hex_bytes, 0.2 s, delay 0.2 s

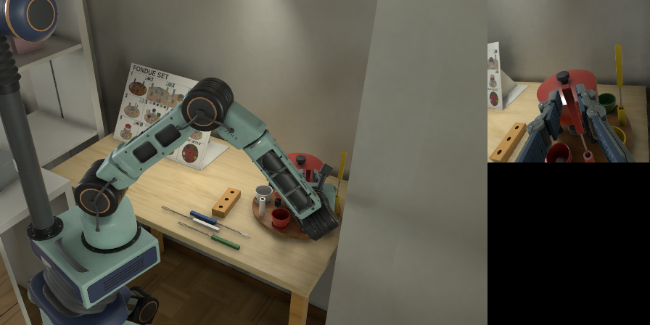R 187 772 1091, 4 25 97, 100 0 -5, 24. Base. Camera 997, 1 56 83, 100 -1 0

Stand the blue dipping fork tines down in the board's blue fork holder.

81974D7168817437D3D35800800800
